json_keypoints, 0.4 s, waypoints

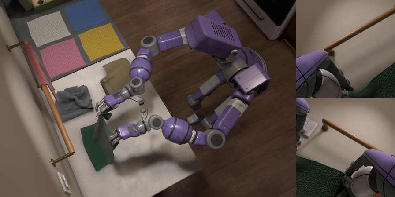R 763 -37 1063, 75 12 -65, 66 0 75, 0, tips 22 66 114, 21 80 128, 5 39 121, -12 68 121. L 777 105 1084, 75 -12 -65, -66 0 -75, 0, tips 15 -36 125, 21 -51 126, 5 -50 126, -12 -47 122. Base. Camera 823 574 2415, -20 -39 -90, -89 46 0
{"right": {"points": [673.1, -51.1, 1141.9, 756.1, -37.0, 1055.8, 769.2, -37.0, 1070.9], "thumb": [21.6, 65.8, 113.7], "index": [20.7, 80.1, 128.1], "middle": [5.0, 38.6, 120.6], "ring": [-12.4, 68.4, 121.5]}, "left": {"points": [687.3, 119.5, 1162.0, 770.4, 104.8, 1076.0, 783.6, 104.7, 1091.1], "thumb": [15.4, -35.8, 125.1], "index": [21.4, -50.7, 125.8], "middle": [4.7, -50.0, 125.8], "ring": [-12.1, -47.4, 122.0]}, "base": [0.0, 0.0, 0.000]}

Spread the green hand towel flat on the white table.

{"right": {"points": [647.7, -50.8, 1117.8, 725.9, -36.7, 1027.4, 739.9, -36.8, 1041.7], "thumb": [19.9, 77.4, 104.8], "index": [20.4, 72.8, 127.9], "middle": [4.9, 34.9, 118.3], "ring": [-12.7, 69.4, 121.6]}, "left": {"points": [663.0, 120.2, 1136.8, 741.3, 105.2, 1046.5, 755.2, 105.0, 1060.9], "thumb": [21.1, -79.0, 101.0], "index": [17.9, -24.5, 111.8], "middle": [5.0, -36.9, 118.3], "ring": [-12.1, -47.6, 122.0]}}
